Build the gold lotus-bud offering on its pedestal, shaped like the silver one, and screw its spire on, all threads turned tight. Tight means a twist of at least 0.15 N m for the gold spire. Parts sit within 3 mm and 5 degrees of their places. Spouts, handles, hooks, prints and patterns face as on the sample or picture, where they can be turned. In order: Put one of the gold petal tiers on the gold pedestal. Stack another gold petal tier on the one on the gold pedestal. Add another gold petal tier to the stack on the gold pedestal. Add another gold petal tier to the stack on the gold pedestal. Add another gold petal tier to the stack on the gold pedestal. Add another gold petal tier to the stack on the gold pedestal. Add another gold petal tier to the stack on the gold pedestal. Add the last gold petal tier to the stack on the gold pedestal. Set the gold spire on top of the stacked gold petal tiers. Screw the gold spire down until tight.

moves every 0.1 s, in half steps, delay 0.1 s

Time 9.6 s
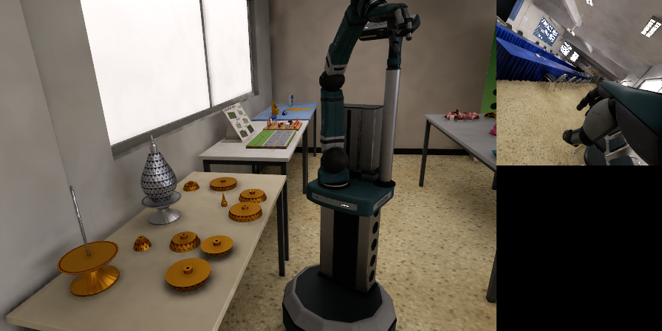C518 R598490474511590458495459409030t515515625i516577625m506544575e587519584

R385524482503536497500t500502500i500497500m500500499
R386530489503534497500t500509499i500492499m500500498
R388536490504534495500t500499500i500503500m500500501
R391540493503532495500
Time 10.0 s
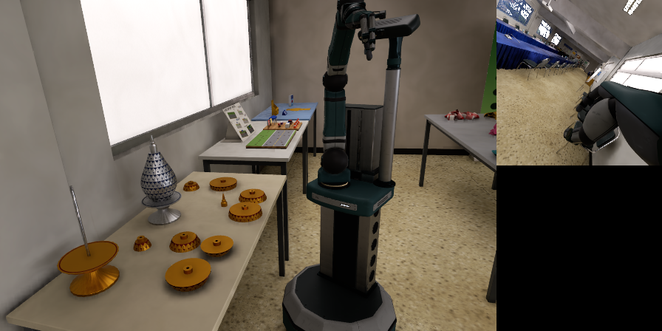C518 R576496470504591459471462412021t515521624i516571625m506544573e589519583

R391544498503532495500
R392550500503530495500
R395554504503530495500
R397558507503528495500
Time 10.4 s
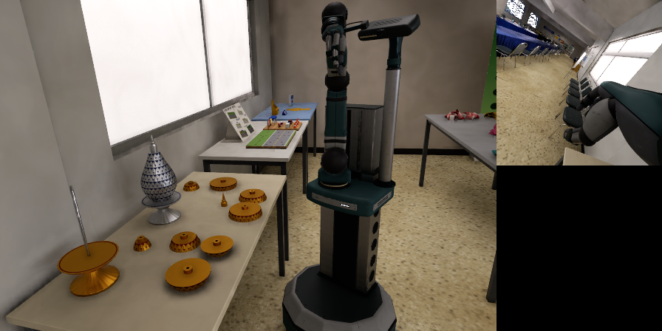C518 R554506469500592460451466420027t515517624i516576625m506544574e591519583

R401562509503528495500
R406566513503526495500
R408570517503526495500
R413574521501524494500
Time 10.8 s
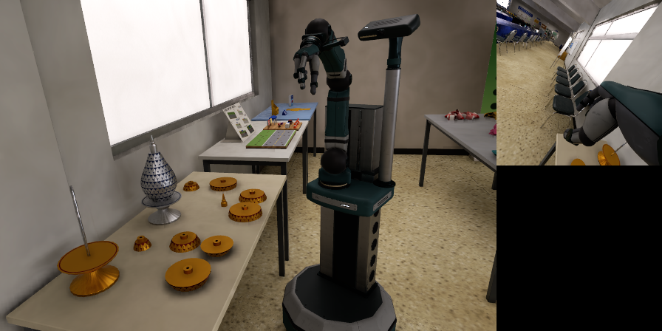C518 R535519471497593462435470431027t515517624i516576625m506544574e593519582

R416578525501524494500
R421580527503522495500
R424584531501522494500
R428586533501522494500
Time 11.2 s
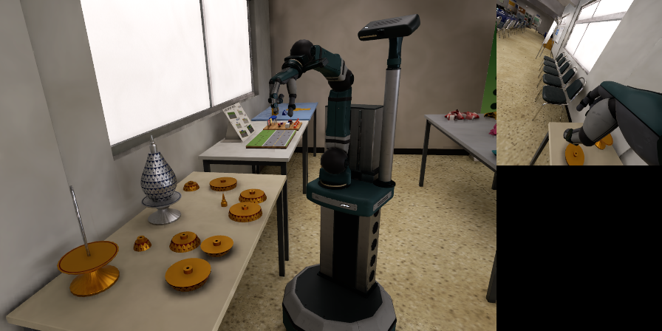C518 R519535476496593464423474442027t515517624i516576625m506544574e594519581

R432586537501520494500
R436586539501520494500
R439588540500520496500
R443588542500520496500
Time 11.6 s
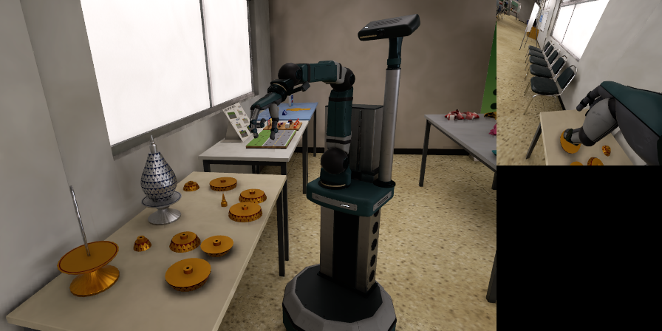C518 R506553483495593464414478455027t515517624i516576625m506544574e594519579

R445590543501520494500
R447590544501520494500
R448590544499520493500
R450590545498520495500
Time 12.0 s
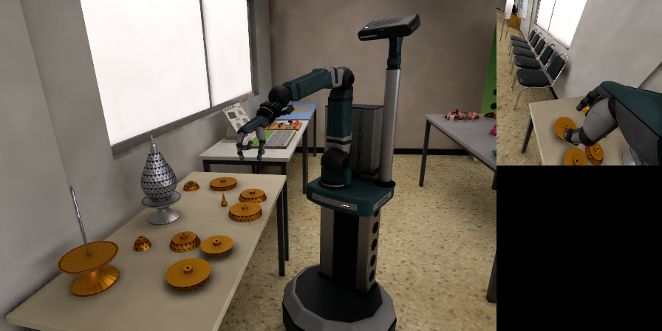C518 R495572491494593465407482468027t515517624i516576625m506544574e592518576

R451592543500518496500
R452594542501518494500
R453594540499518493500
R453594540498518495500
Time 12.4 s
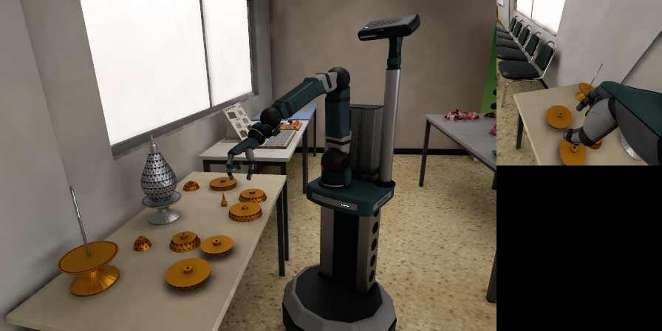C518 R485592499494593465403487481027t515517624i516576625m506544574e584518571

R453594540500516496500
R453596540500516496500
R454594538498516495500
R455594536498516495500
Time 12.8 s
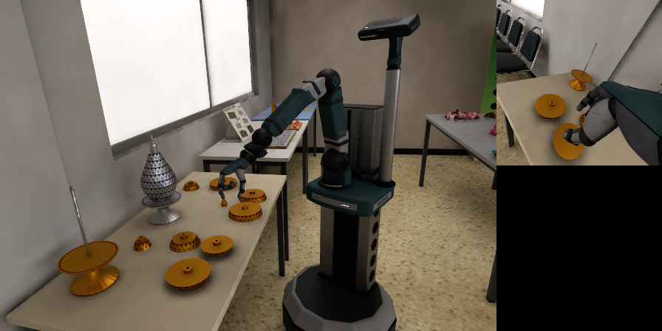C518 R475612507494593464401490492027t515517624i516576625m506544574e571520564

R455594536498516495500
R457592535498514495500
R461584532498514495500
R468570527500510496500
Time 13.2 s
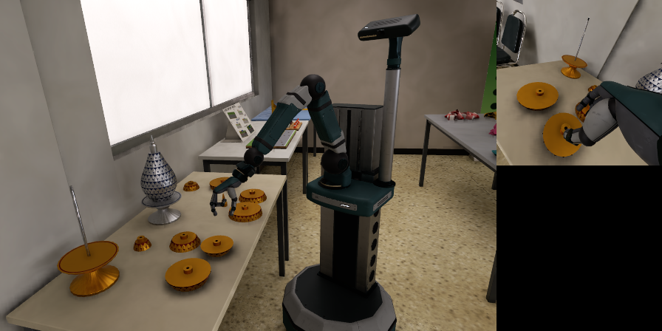C518 R467632513494593463400495503027t515517624i516576625m506544574e555525559

R474554523499508497500
R482536516498506499500
R488522512
R495510506500502500500
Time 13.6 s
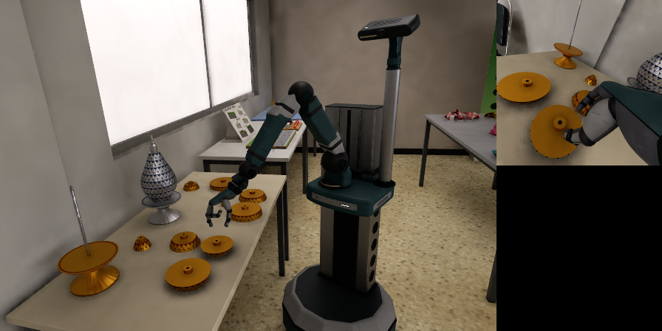C518 R462642517494593463400497509027t515517624i516576625m506544574e548529558

R498504504
hold
hold
hold
R499506493500498500500
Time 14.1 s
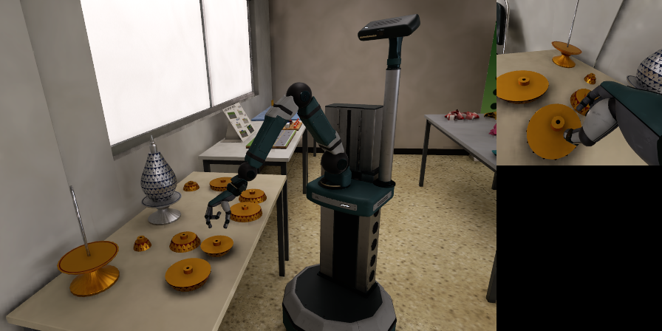C518 R461643518494593463401497510027t515517624i516576625m506544574e547530558

R497514483
R496524476500496500500
R496532471500494500500
R497536474
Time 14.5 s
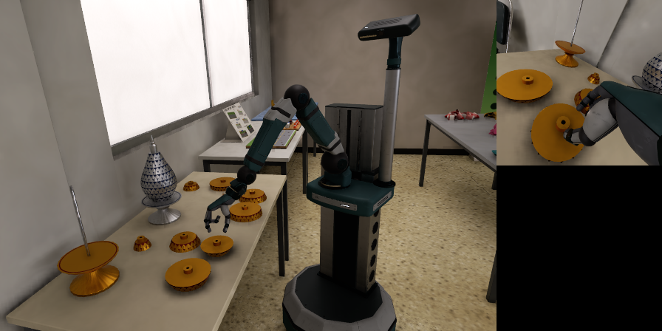C518 R460648513495593463400497507027t515517624i516576625m506544574e543532555

R499536479500496500500t500506500i499495500
R500530487t500512500i499489500
R499524493
R499514497t500501500i500499500
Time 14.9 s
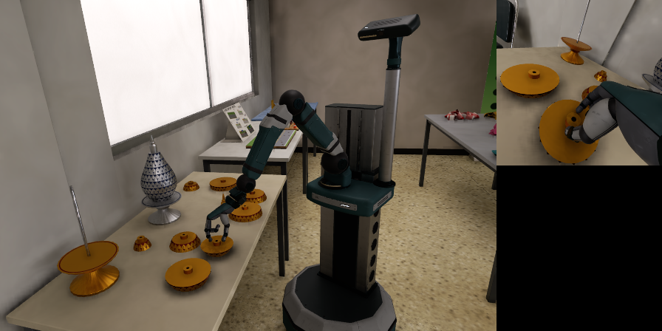C518 R460654510496593463400497505014t515526624i515568625m506544574e539536552

R500508500t500504499i501496499m500500499
Rt501510497i502489497m500500497
Rt501514496i502486496
Rt500508498i501492498m500500497
Rt500508498i501491498m500500497
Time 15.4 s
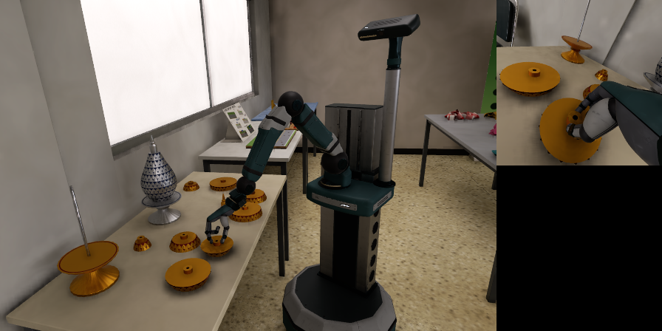C518 R460655510496593463400497505012t516528623i515567625m506544571e538537552

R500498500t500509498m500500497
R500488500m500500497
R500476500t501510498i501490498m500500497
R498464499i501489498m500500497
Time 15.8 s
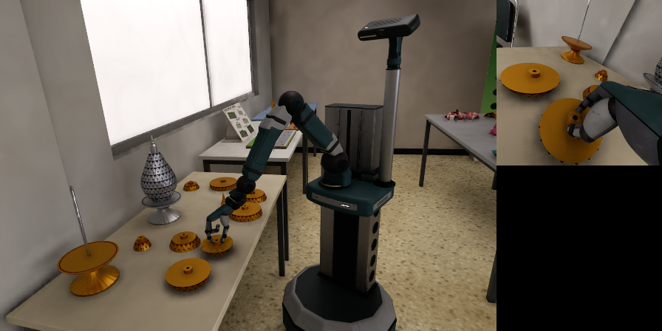C518 R460653510496593463400497505013t515528624i515567625m506544567e540536552

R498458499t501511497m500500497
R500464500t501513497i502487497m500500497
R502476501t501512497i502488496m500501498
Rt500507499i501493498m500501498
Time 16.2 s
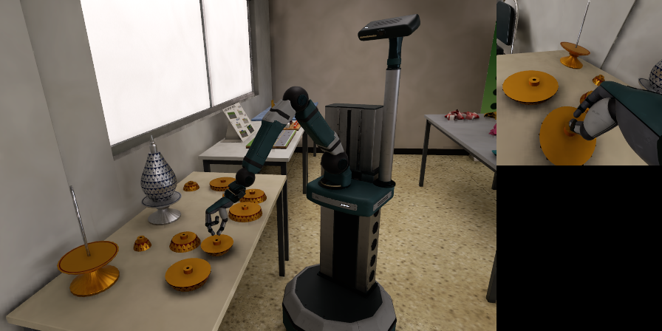C518 R460646510496593463400497505000t516539621i517554622m507544564e544532554

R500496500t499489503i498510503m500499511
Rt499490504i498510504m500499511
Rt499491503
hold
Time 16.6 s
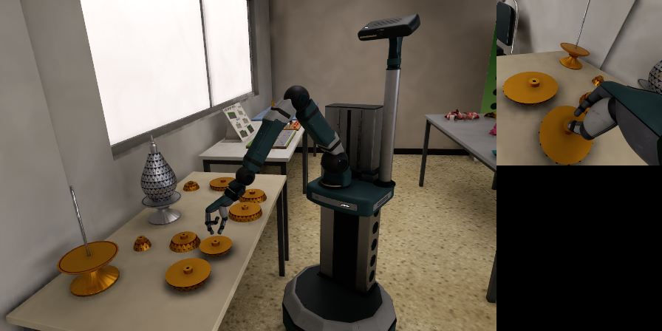C518 R460645510496593463400497505007t515531624i515563625m507543573e544532554

Rt500490500i500509500
Rt500487500i500513500
hold
R498502499
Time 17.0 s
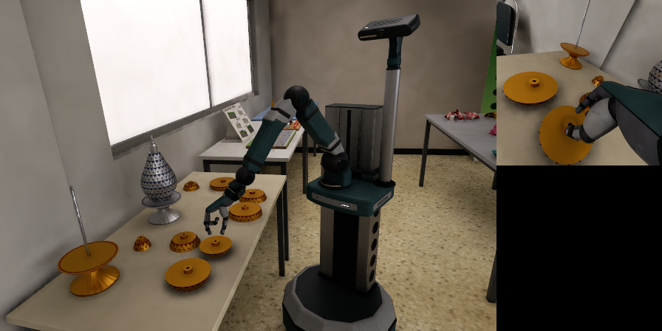C518 R460645510496593463400497505024t515520625i515574626m507544574e544532554

R498504499
R498508499
R498512499
R498520499
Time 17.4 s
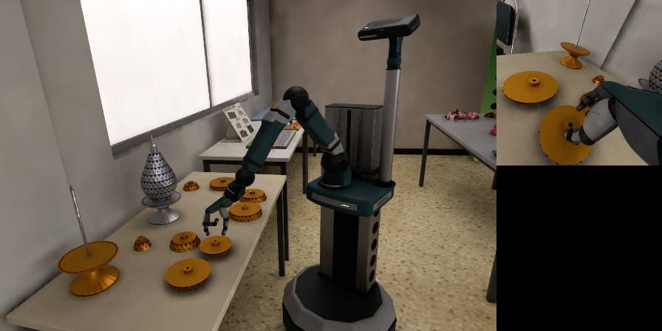C518 R460647510496593463400497505027t515518625i515576626m507544574e543533554

R496528498
R496530498
R498528499t500511500i500490500
R498524499t500504499i500496499
